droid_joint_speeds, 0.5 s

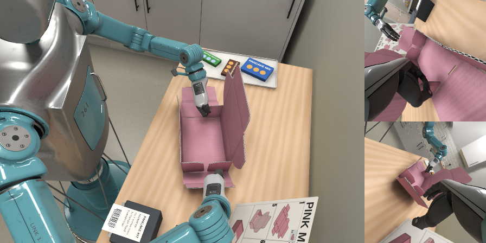R joints 56 57 -44 95 101 -68 -70, 516 -257 142, 29 10 -95, 1 99 11, 65, tips 15 8 124, 21 88 126, 4 88 125. L joints 42 32 -41 102 60 -66 -53, 513 112 48, 38 2 -93, -5 100 0, 0, tips 18 -38 106, 19 -51 108, 7 -45 62. Torso joints 302. Base. Camera 419 -512 848, 0 58 -81, 100 0 0

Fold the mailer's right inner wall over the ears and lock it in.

[-0.49, -0.10, 0.26, -0.33, 0.55, 0.21, -0.72, 0.31, 0.000, 0.000, 0.000, 0.000, 0.000, 0.000, 0.000, 0.000, 0.000, 0.00, 0.00, 0.00, 0.00, 0.00, 0.00, 0.00, 1.00, 0.000, 0.000, 0.000, 0.000, 0.000, 0.000, 0.000, 0.000, 0.000, 0.000, 0.000, 0.000, 0.000]
